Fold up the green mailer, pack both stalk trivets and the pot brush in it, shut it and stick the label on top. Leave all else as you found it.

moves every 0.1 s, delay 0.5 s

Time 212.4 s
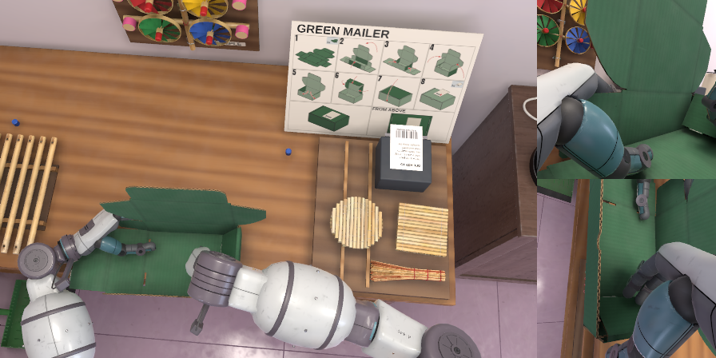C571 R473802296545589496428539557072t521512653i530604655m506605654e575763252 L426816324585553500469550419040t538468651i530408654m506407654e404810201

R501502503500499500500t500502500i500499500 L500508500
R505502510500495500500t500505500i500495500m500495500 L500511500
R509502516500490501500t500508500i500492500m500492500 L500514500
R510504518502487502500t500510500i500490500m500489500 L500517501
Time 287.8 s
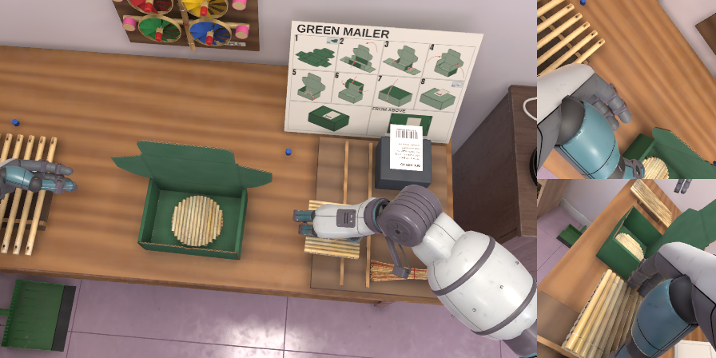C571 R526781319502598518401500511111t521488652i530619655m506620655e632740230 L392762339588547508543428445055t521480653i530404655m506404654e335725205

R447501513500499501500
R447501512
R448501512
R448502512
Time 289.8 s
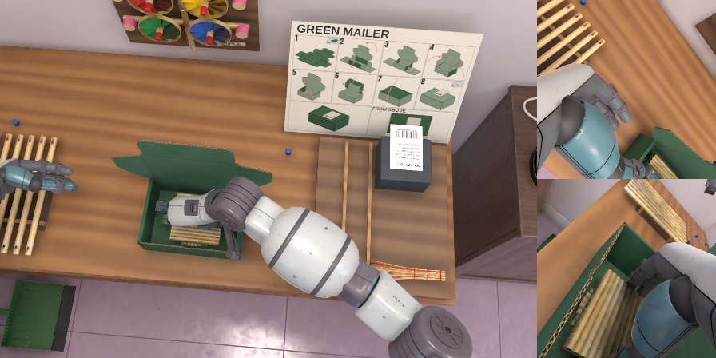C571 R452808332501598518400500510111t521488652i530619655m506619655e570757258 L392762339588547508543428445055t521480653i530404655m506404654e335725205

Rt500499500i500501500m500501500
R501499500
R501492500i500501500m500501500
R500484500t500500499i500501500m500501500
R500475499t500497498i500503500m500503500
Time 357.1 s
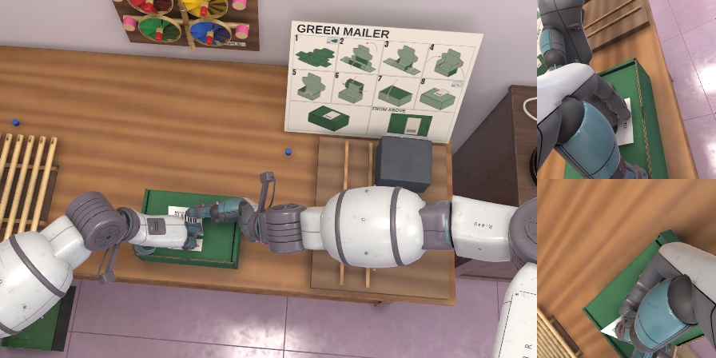C571 R456785329402521504521591537000t521544653i524573654m509555580e604702295 L440793312485599500404486477071t521488654i530399655m506395654e343726230

R501500504498499498500i500497501
R501499509495498496500i500496501m500500501
R500498513493497495500i500495500 Li501487500m500501500
R500499514493497495500i500495500e467445514
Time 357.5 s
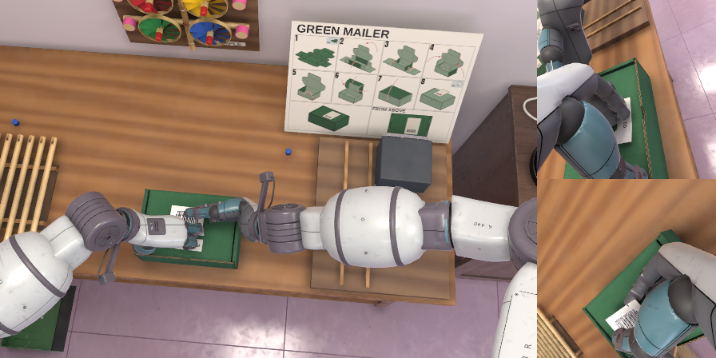C571 R456785329402520504521591537017t521534653i522590654m509552588e604702295 L440793312485599500404486477073t521488654i530396654m506394654e343726230

R501500515494497495500i500496500e469454511
R503500515494497495500i500497500e476468507 Li500487499m500501500
R502500516493496495500e488489503
R502500521491493494500e506526499 Li501487499
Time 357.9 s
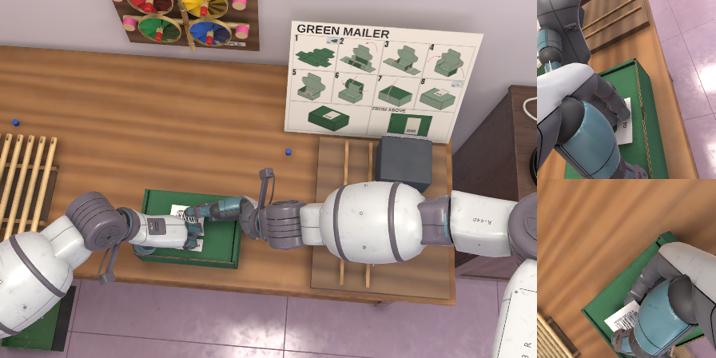C571 R457784331403524502523592533017t521533654i522587655m509554592e598690298 L440793312485599500404486477072t521488654i530397655m506395655e343726230

R503502526488490493500e509546499
R506505531486488493500i500501500e497545501
R504502531488488494500e483532504
R501502520492492496500 Lm500499500
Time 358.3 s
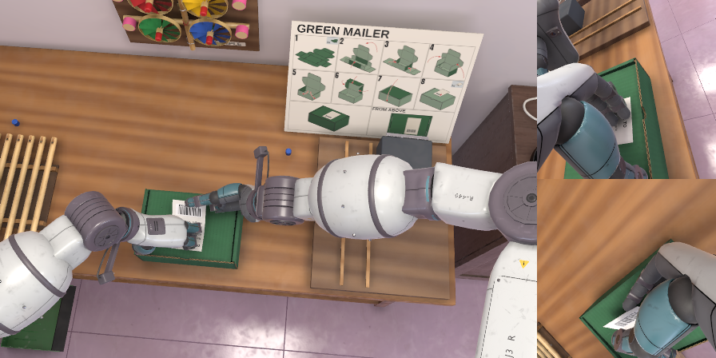C571 R458785336404529496527592527015t521533654i523583655m509554592e589678301 L440793312486599500404486477072t521488654i530396655m506395655e343726230

Li500487500
R500501501
Lm500499500
hold
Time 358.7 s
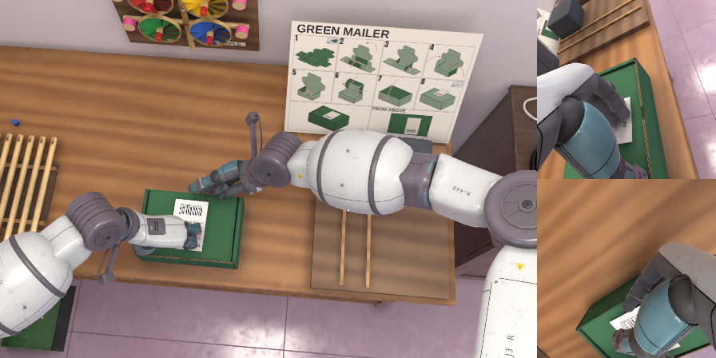C571 R459785345409536480533593516015t521533654i523582655m509554593e590691301 L440793312485599500404486477072t521488654i530396654m506397655e343726230

Li500488500
R500502502 Lm500501500
R500502502
hold
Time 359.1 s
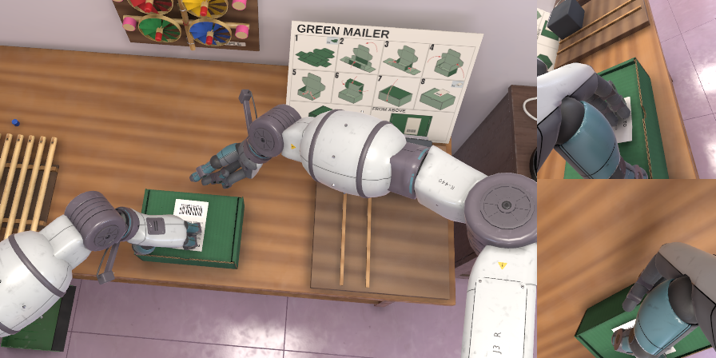C571 R459785349412538470536593512015t521533654i523583655m509554593e585695302 L440793312485599500404486477073t521488654i530395654m506396654e343726230

hold
hold
R501511502500496500500 L500510500
R501520501500493500500 L500509500
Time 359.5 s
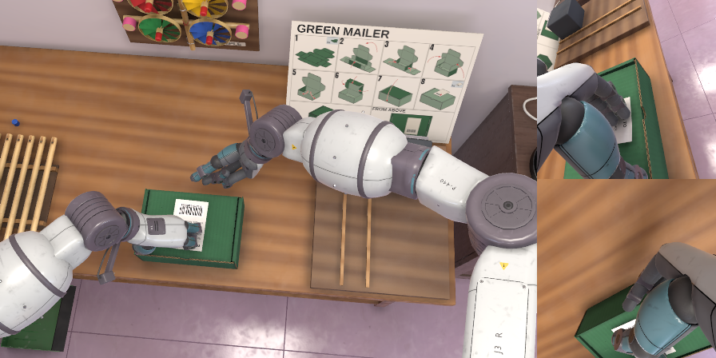C571 R460785349412538471536593512015t521533654i523583655m509554593e586695302 L440793312485599500404486477072t521488654i530396654m506396654e343726230

R501524500500493500500 L500508501
R500520498500494501500 Li501488500
R500517495 L500507501
R500516492500499500500 L500507502500499503500i500489500
R500509495 L501507507
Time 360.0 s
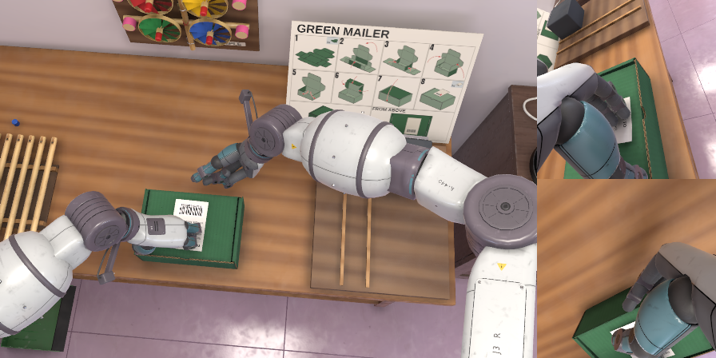C571 R460788349413538468535593513015t521533654i523583655m509554593e585697302 L440793312485599500404485477072t521488654i530396655m506396655e343726230

L502507514
L502507519e509506516
Ri499500500 L501508521i498493499
L501508521i497493499
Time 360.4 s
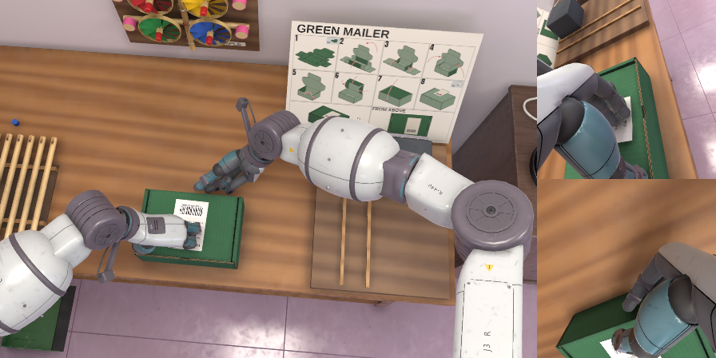C571 R460796347415537461534593516015t521533654i523583655m509554593e583704302 L440793312485599499404485477073t521488654i531395655m506396655e343726231

L500508521i496494499
L500508521
L500508520i496496500
L501508520
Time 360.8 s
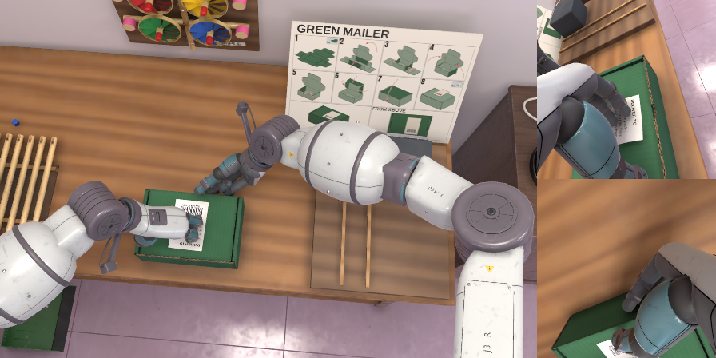C571 R460797346416538462534593516015t521533654i523582655m509554593e583705301 L441793317485599499404485478074t521488654i532393655m506396655e345727234

L500508519i496498500
L499508514
Li497498500
Li498498500
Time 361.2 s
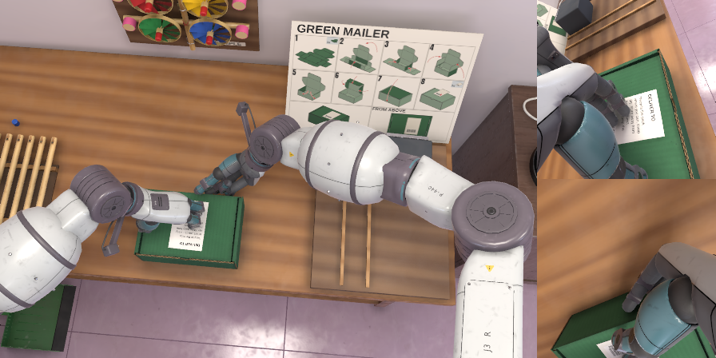C571 R460797346416538462534593516015t521533654i523582655m509554593e583705301 L441793326485599499404486478074t521488654i531392654m506396655e349730240

Li498499500
R501500501t500499499i499502500 L498507501t500503500i499497500m500497500
R507495503t501496499i499507500 L497498501t500506500i499493500m500493500
R514487506t500492500i498511500 L496488500t500509500i499489500m500490500
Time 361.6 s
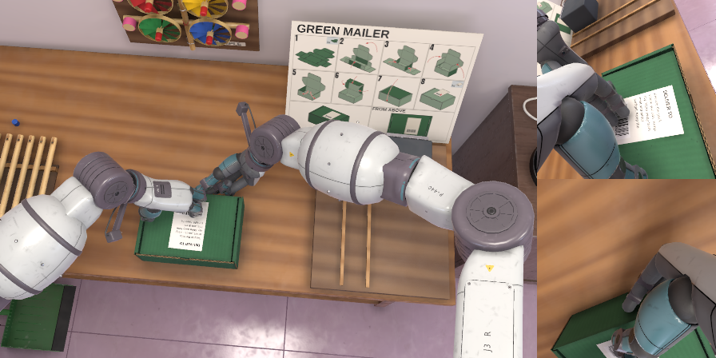C571 R460797346415538462534593516015t521533654i523582655m509554593e583705301 L442793330485599499404486478074t521488654i529393654m506396655e351731243

R523481506t500490501i498512500e518485496 L490479496t500511500i500486500m500489500
R530480503t500489501i499510500e523484494 L482474490i502495500
R536481500t500489500i500509500e528486491 L472475485i502501500
R537482498t500488500i500509500e531488490 L465478482
